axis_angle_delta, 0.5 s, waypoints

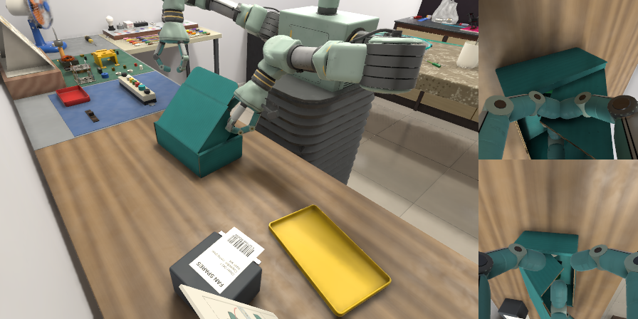R 467 -236 182, 20 22 -95, -88 46 -8, 30, tips 0 -23 133, 19 12 133, -19 12 132. L 475 76 106, 54 -18 -82, 75 54 37, 1, tips 0 8 131, 5 -1 131, -9 -8 134. Base. Camera 874 622 512, -50 -63 -60, -79 62 1

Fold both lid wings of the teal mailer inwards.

right position: 0.6 6.5 10.1; rotation: -0.33 0.48 -0.81 18.3; gripper: 3.0; thumb: 0.0 0.0 0.0; index: 0.0 0.0 0.0; middle: 0.0 0.0 0.0
left position: 0.0 0.0 -0.2; rotation: 0.21 0.50 -0.84 0.6; gripper: 0.9; thumb: 0.0 -1.5 -1.1; index: -2.0 1.0 -2.0; middle: 2.3 1.5 -2.3
base: 0.0 0.0 0.0
